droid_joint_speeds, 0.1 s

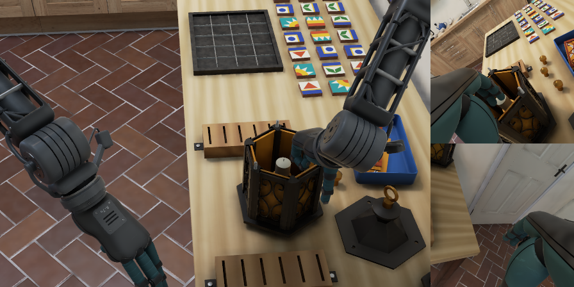R joints -45 15 0 119 13 -35 -4, 265 -260 1005, 1 0 -100, 98 17 1, 96, tips 15 -12 123, 21 106 124, 4 106 125, -13 107 122. L joints 54 18 -107 75 87 -87 -141, 308 107 988, -4 1 -100, 92 -40 -4, 86, tips 15 4 124, 24 -97 125, 6 -97 126, -10 -40 66. Torso joints 700. Base. Camera 733 -499 1752, -55 47 -69, 65 76 0

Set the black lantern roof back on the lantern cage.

[0.00, 0.00, 0.00, 0.00, 0.00, 0.00, 0.00, 0.00, 0.000, 0.000, 0.000, 0.000, 0.000, 0.000, 0.000, 0.000, 0.000, 0.000, 0.000, 0.000, -0.06, 0.17, 0.24, -0.18, 0.22, 0.11, 0.20, 0.11, 0.000, 0.000, 0.000, 0.000, 0.000, 0.000, 0.000, 0.000, 0.000, 0.000, 0.000, 0.000, 0.000, 0.000, 0.000, 0.00]
